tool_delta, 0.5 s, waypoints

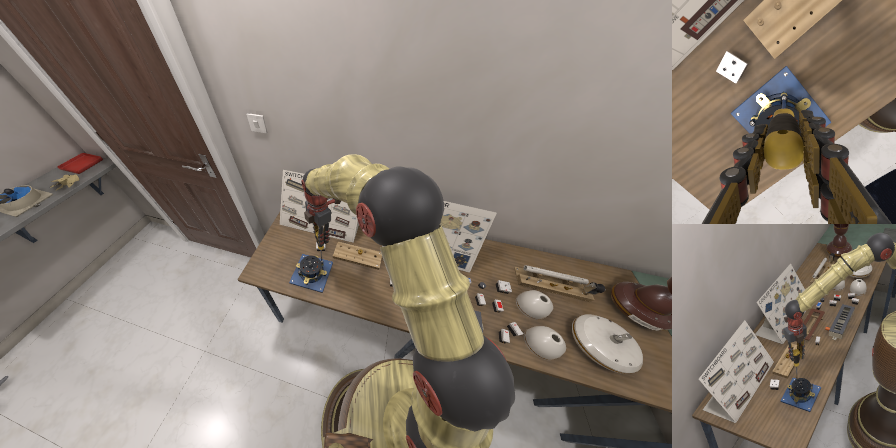R -60 715 529, 0 100 -1, 59 0 -81, 31. Base. Camera 958, 0 77 64, 100 0 0

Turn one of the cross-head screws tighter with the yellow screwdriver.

R501500510500500500491 B500500500
